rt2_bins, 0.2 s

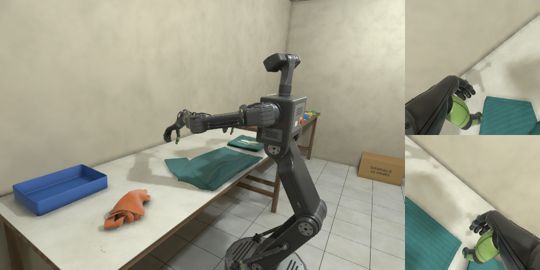R 521 -330 948, 5 0 -100, 100 1 5, 43, tips 15 18 125, 21 75 125, 4 76 126, -13 77 122, -27 78 109. L 665 149 951, 4 1 -100, -100 -2 -4, 42, tips 15 -18 124, 21 -76 125, 4 -76 126, -13 -76 122, -28 -78 109. Base. Camera -374 1332 1438, 54 -80 -27, -82 -57 5

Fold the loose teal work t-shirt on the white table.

0 130 127 129 129 131 128 143 128 128 128 128 128 128 128 128 128 128 128 128 128 128 128 138 121 128 128 131 128 143 128 128 128 128 128 128 128 128 128 128 128 128 128 128 128 128 128 128
